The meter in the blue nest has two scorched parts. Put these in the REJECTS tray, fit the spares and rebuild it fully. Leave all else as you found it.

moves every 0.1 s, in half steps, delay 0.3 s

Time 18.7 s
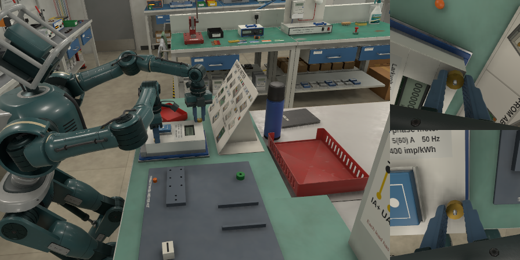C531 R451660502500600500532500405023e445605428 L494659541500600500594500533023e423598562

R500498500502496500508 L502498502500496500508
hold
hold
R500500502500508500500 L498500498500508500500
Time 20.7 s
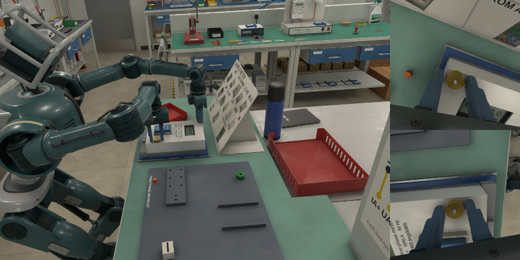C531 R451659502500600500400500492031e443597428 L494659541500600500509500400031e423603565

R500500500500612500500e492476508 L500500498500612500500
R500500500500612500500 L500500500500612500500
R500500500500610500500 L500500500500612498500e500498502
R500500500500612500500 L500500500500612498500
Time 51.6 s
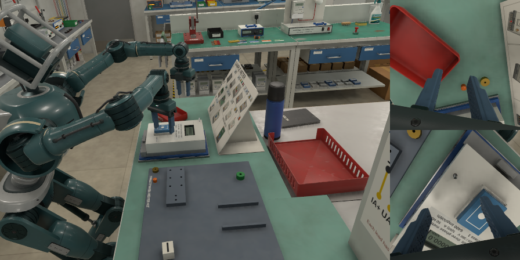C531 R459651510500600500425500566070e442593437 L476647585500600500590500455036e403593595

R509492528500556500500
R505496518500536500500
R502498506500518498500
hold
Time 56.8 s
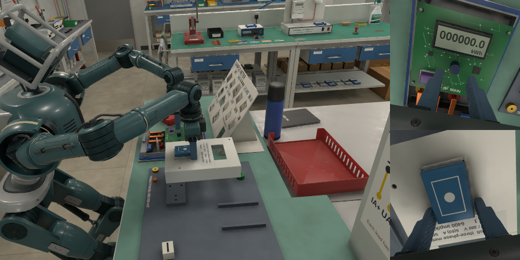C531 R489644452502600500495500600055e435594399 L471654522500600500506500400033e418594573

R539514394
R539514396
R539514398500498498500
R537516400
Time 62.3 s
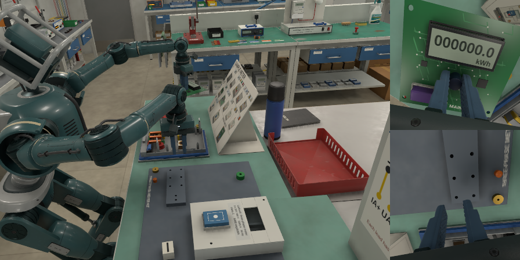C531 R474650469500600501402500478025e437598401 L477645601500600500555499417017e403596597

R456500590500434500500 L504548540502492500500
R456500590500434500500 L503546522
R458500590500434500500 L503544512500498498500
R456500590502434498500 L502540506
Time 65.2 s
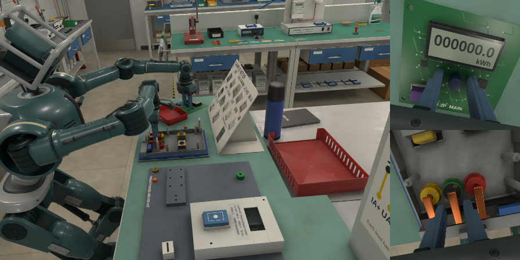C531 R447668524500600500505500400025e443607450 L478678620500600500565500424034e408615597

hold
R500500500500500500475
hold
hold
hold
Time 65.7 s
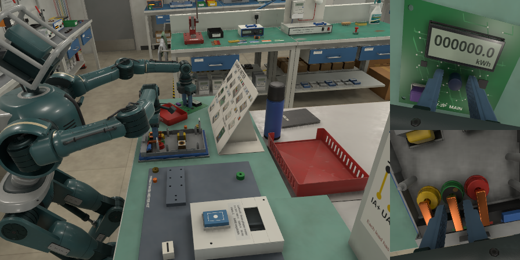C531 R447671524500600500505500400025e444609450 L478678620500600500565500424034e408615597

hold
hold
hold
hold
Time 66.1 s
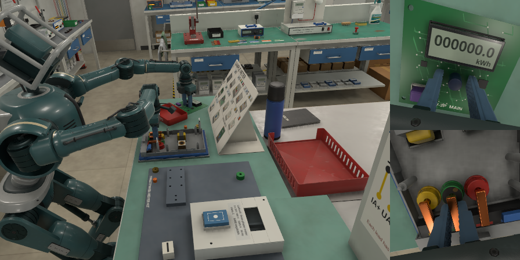C531 R447671524500600500505500400011e444609450 L478678620500600500565500424034e408615597

R500488500 L500486500
R500472500 L500470498
R500448498 L500446494
R500432498 L499434486500502500516
R502422496 L498438462500508500500
R504424492 L495456434500512502500e484462509
R513442471 L494478410500516502500e486466507
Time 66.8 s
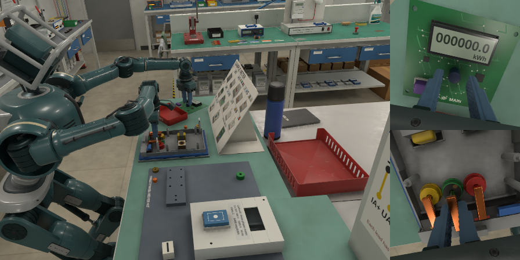C531 R447666524500600500505500400011e443606450 L478673619500600500565500424034e407612597

R525460447 L493492394500518500500e490474506
R536482420 L494502386498520500500e494482500
R543496406 L494500386498520500500
R547504400 L493500388500520502500
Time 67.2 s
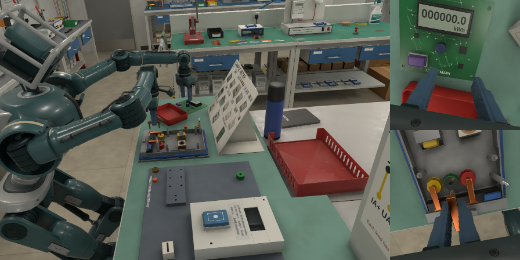C531 R449651522500600500505500400011e442599447 L478663607500600500559500419050e404604599

R547504398 L494500386500520502500
R547504396e490504411 L494500386498520500500e521488473
R545506398e486504415 L494500386498520500500e524486467
R543518406 L493498388500520500500e528488461
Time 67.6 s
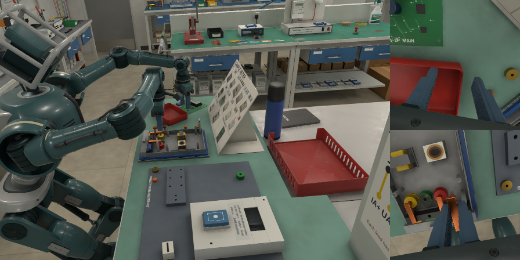C531 R457649503500600500505500400011e444599430 L477663583500600501547500412050e404601597

R540534414 L494500386500520500500e530494457
R529558437 L493500388498520500500e530494453
R518570461 L493500388498520500500e533494446
R507560482 L493498388500520500500e531494441
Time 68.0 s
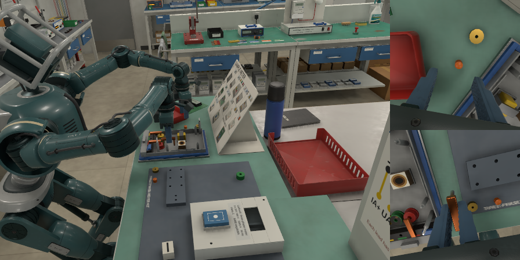C531 R467650482500600500505500400011e442601412 L476662559500600501533500406050e409599590

R502540494 L491500389500520500500e531498437
R500518500 L493500396500520500500e529500435
L495500406498518500500e525502439
R500500500 L495500430498512500500
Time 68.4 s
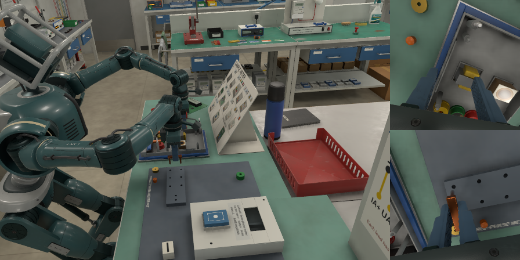C531 R471663473500600500505500400011e441607405 L475662536501600501519500402050e416598579

L496500458500506500500
L499500480500504500500
hold
hold
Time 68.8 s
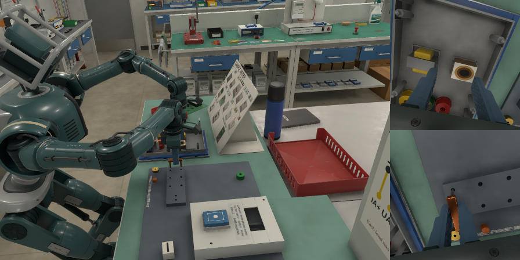C531 R471666473500600500505500400011e441608404 L474662516501600500507500400050e421598567

hold
hold
R498508500 L500510500
R496514500 L500524500
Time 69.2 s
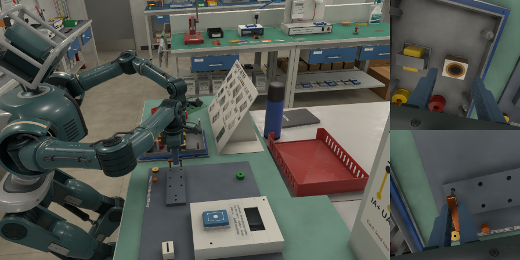C531 R471666473500600500505500400011e441608404 L474662514500600500505500400050e422598565

R498520500 L500538500
R500518500 L500544500
R500512500 L500540500
L502530502
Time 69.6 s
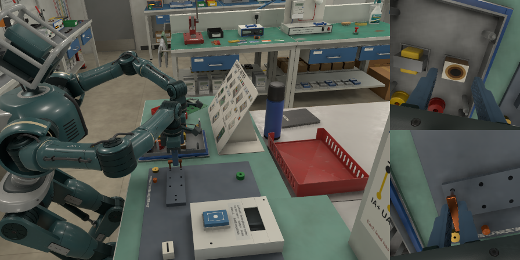C531 R471667473500600500505500400011e441609404 L474665514501600500505500400050e422599566

L502518500
L500506500
hold
L500498500500500500460
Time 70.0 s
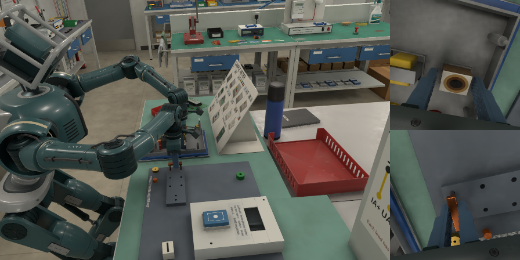C531 R471670473500600500505500400011e441610404 L475673514500600500505500400050e423603566

L500500500500500500460
L500500500500500500460
L500500500500500500460
hold
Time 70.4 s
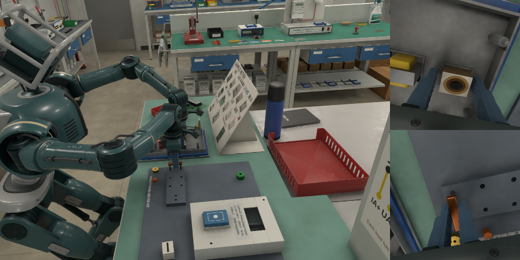C531 R471670473500600500505500400011e441610404 L475673514501600500505500400044e423604566

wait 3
R500506500
R500510500
R500514500
R500512500
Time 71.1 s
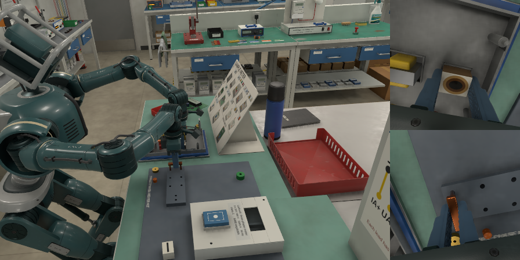C531 R471670473500600500505500400011e441610404 L475673514501600500505500400037e423604566

hold
hold
R500502500
hold
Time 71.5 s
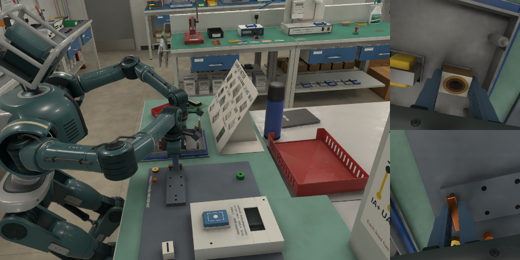C531 R471672473500600500505500400011e441611404 L475673514500600500505500400037e423604566

R500502500500500500514
hold
R500500500
hold
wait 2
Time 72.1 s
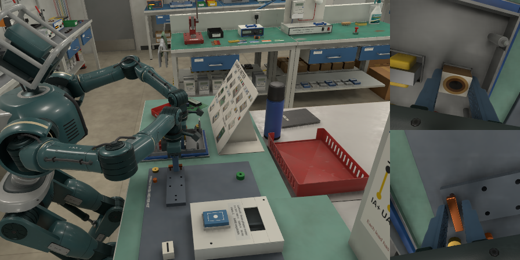C531 R471672473500600500505500400025e441612404 L475673514500600500505500400037e423604566

hold
R500488500 L500488500e498488498
R500472500500502500500 L500472500e496482500
R500450494500504500500 L500450500e494474500
R501434486500508500500 L500434502e490468502
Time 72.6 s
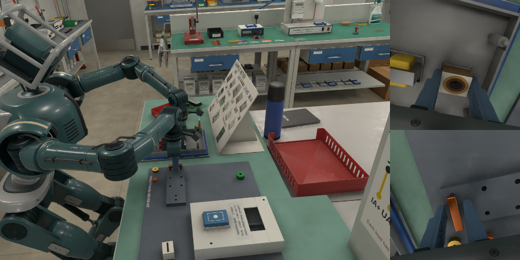C531 R471672473500600500505500400025e441612404 L475673514500600500505500400037e423604566

R502428468500518500500 L500422508500498500500e488462503
R500430452500530500500 L497422516500496500500e485464511
R503442446500534500500 L490436540500492500500e478468533
R502454450500530500500 L483454565500486502500e471474553
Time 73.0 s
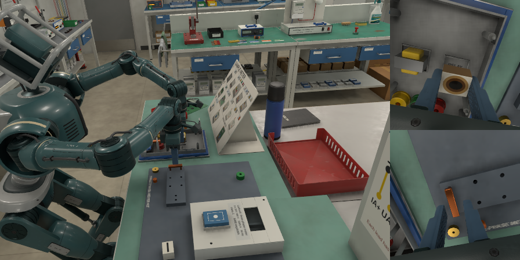C531 R471661471500600500500500400025e440607403 L475662514501600500505500400037e422599566

R502468464500522502500 L478474589500482502500e463482570
R501478478500514502500 L473490601500480500500e456490580
R500490490 L473500605500480500500e452498582
L473500605500480502500e450502576
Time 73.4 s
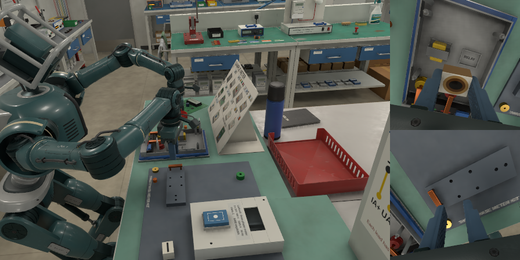C531 R471649460500600500478500402025e436602395 L472650524500600500513500401037e418592572

L473500607502480502500e449504570
L471500607502480500500e445506567
L471500605500480500500e443508561
L473498607500478500500e441510557
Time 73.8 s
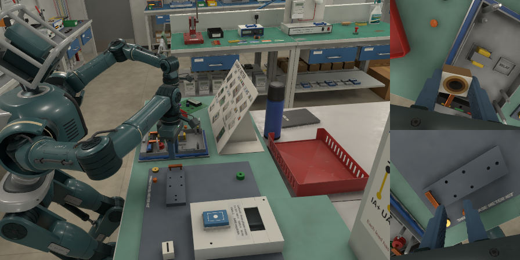C531 R471648458500600500474500403025e434601394 L466649546500600500527500404037e408591588

L473498607500478500500e443514551
L473500605502480500500e444514545
L473500605502480502500e444518541
L473502605502480502500e448518536
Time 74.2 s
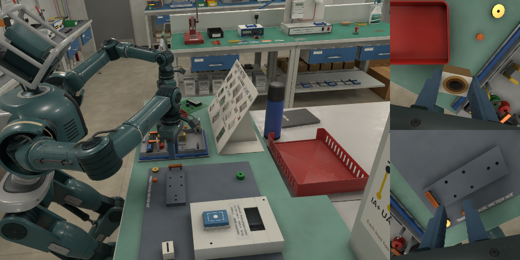C531 R471648458500600500474500403025e434601394 L459649568501600500541499409037e395593602

L475514595500482500500e452520532
L478532583500484500500e461522526
L485554557500488500500
L490570532502494500500
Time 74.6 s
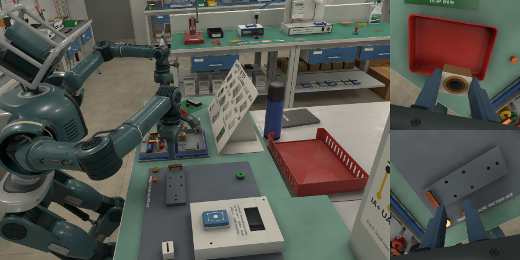C531 R471648458500600500474500403025e434601394 L453650590500600500554500416037e384596611

L495576512
L498574502
L500562498
L500548500
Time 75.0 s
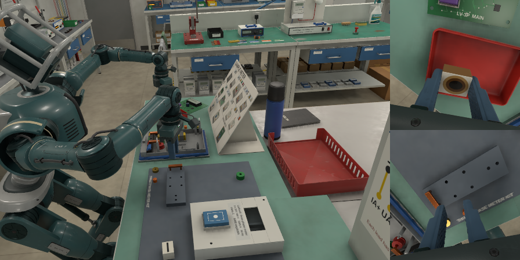C531 R471648458500600500474500403025e434601394 L450662600500600501560500420037e378602615

L500534500
L500524500e500502500
Le502496498
L500506500
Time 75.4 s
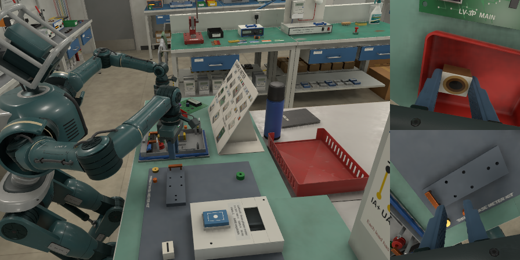C531 R471648458500600500474500403025e434601394 L450674600500600501560500420037e379606616

hold
hold
L500504500500500500513
L500502500
hold
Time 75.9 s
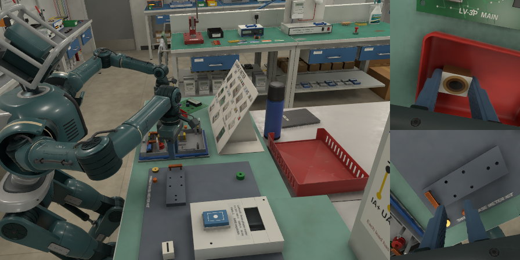C531 R471648458500600500474500403025e434601394 L450676600501600500560500420037e379606615

hold
hold
hold
hold
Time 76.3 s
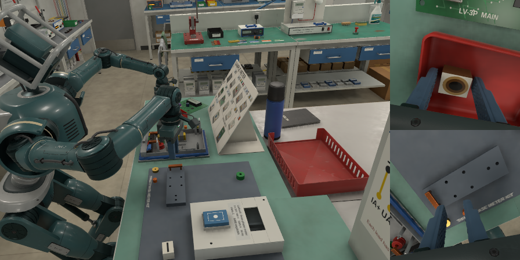C531 R471648458500600500474500403025e434601394 L450676600500600500560500420050e379606615

L500488500
L500472500
L500450498
L500436494500504500500
L501438476500518500500
L500452456500536500488
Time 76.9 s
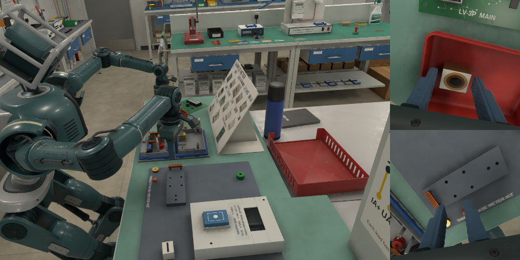C531 R471648458500600500474500403025e434601394 L450672600500600501560500420050e379606616

L499476434500556502500e519480487
L500494418500570502500e527482483
L498502408500576502500e533488482
L499504406498578500500e535492480
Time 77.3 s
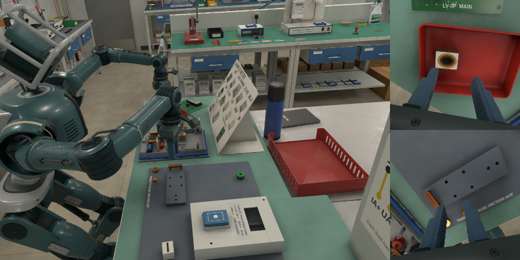C531 R471648458500600500474500403025e434601394 L450661594501600500545500411043e378602615

L499504406498578500500
L499504406500578500500
L499502406500578500500
L499504406498578500500e546492466
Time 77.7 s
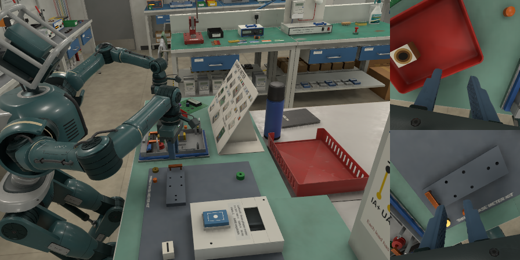C531 R471648458500600500474500403025e434601394 L450661575500600500491500400038e385599611

L498504408498578500500e548490460
L498504408500576500500
L498504408500578500500
L500504410498576500500
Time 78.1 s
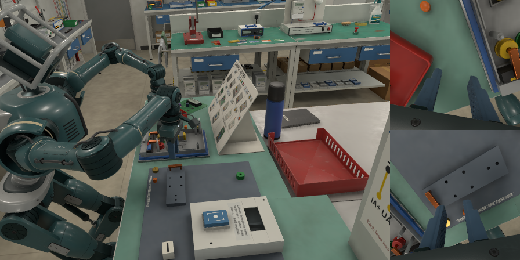C531 R471648458500600500474500403025e434601394 L451662556500600500439500420038e394598605

L500504414498570500500e544500452
L500502424500562500500e538496452
L499502444500548500500e528498463
L498502466500530500500
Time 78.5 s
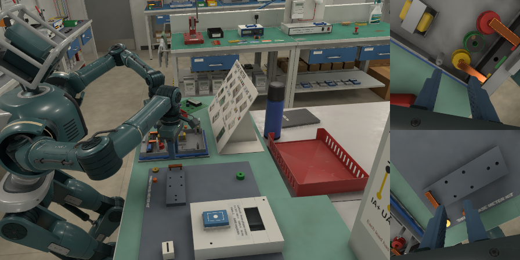C531 R471648458500600500474500403025e434601394 L451662537500600500407500464038e404598596

L499500484498514500500
hold
hold
hold
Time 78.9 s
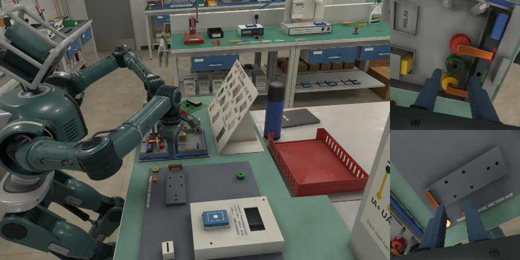C531 R471648458500600500474500403025e434601394 L451663526500600501400500494038e411597588

hold
L500512500
L500524500
L500538500
L500542500
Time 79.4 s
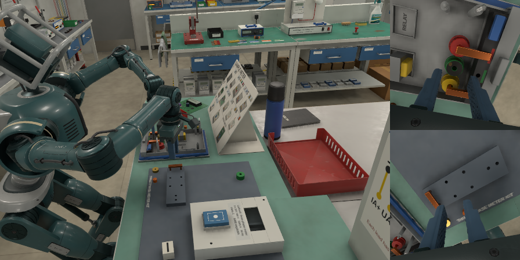C531 R471648458500600500474500403025e434601394 L451663526500600500400500495038e411598588

L500540500
L500530500
L502516500500500498500
L500506500
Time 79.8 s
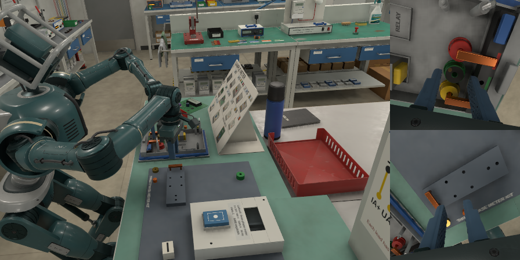C531 R471648458500600500474500403025e434601394 L451669526500600500400500494038e412601588

hold
L500500500500500500462
hold
hold
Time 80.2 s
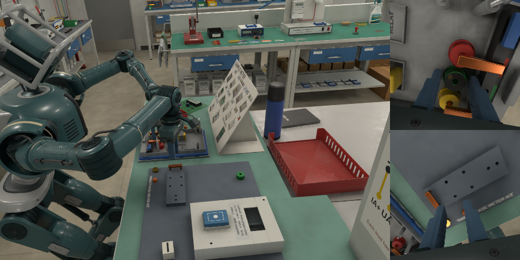C531 R471648458500600500474500403025e434601394 L451674526501600500400501495038e413603588

hold
hold
hold
R499502488500506500521 L500488500
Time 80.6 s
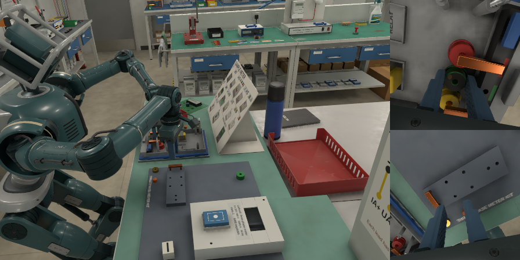C531 R471648458500600500474500403025e434601394 L451674526501600500400501494029e413603588

R499506474500512500500 L500470500
R499512448500524500500 L500446500e492470500
R497516428500532500500 L502430502e488462499
R496520412500540500500 L504422508500498500500e484462503
R497522406498544500500 L505422520500494500500
R497522406498544500500 L510438547500486500500
